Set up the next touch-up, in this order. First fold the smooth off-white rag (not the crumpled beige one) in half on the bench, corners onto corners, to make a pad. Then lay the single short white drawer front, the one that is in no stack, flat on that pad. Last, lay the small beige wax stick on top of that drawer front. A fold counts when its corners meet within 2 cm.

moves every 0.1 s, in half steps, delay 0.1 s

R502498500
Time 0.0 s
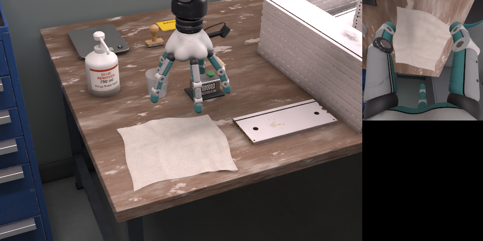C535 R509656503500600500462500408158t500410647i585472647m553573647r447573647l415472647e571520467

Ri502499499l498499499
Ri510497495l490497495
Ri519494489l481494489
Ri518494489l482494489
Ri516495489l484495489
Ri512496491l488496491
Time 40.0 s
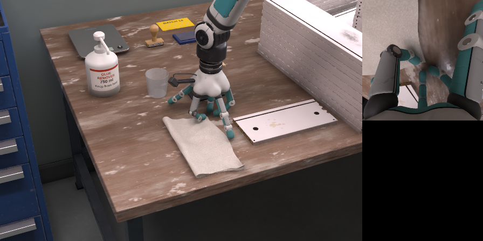C535 R524700536500600500572500570026t500479633i612464630m512517632r488517633l387463629e565552496

R509492507
R508480505
R504466502
R502454500
R500446498
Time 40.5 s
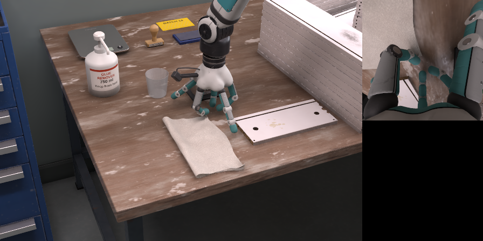C535 R525694538500600500572500570026t500479633i612464630m512517632r488517633l387463629e567547495

R499446494
R497452494
R498472496
hold
hold
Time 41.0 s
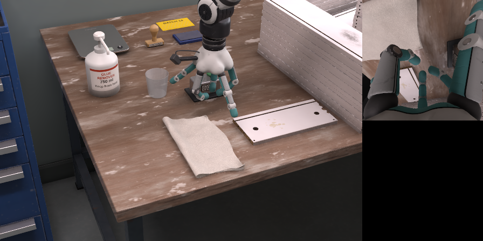C535 R525684537500600500572500570026t500479633i612464630m512517632r488517633l387463629e569540492

hold
R498518496
R493538491
R489552487
R488552485
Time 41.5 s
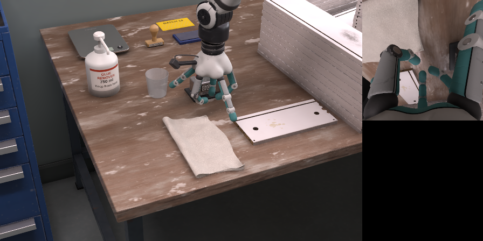C535 R524689536500600500572500570026t500479633i612464630m512517632r488517633l387463629e566546494

R491546487
R497534492
R502520500
R506510505
R507504507
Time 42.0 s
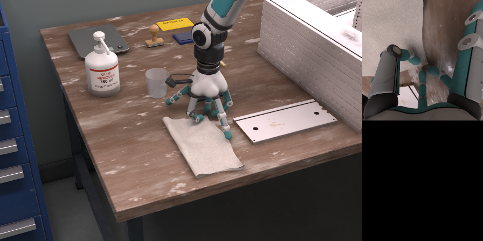C535 R522699534500600500572500570026t500479633i612464630m512517632r488517633l387463629e563552495

R509500507
R511498509
R511498509
R511498509
R511498509
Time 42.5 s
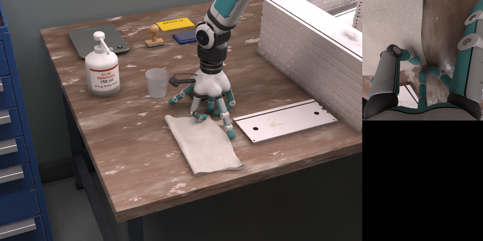C535 R524700537500600500572500570026t500479633i612464630m512517632r488517633l387463629e565553497

R509498509
R507498507
R506500503
R504498500
R502486500
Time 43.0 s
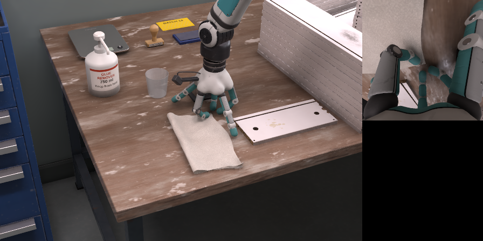C535 R526700539500600500572500570026t500479632i612464630m512517632r488517633l387463629e566553498

R502470500
R502452498
R500442498
R500442498
R500450500
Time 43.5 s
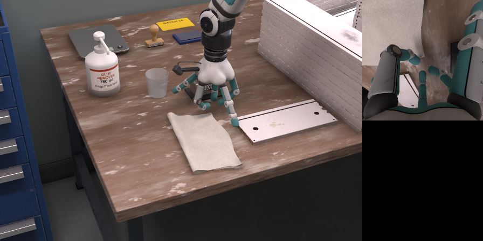C535 R526691539500600500572500570026t500479632i612464630m512517632r488517633l387463629e568546495

R502470500
hold
hold
hold
R515492496t500499500m501502500r499502500
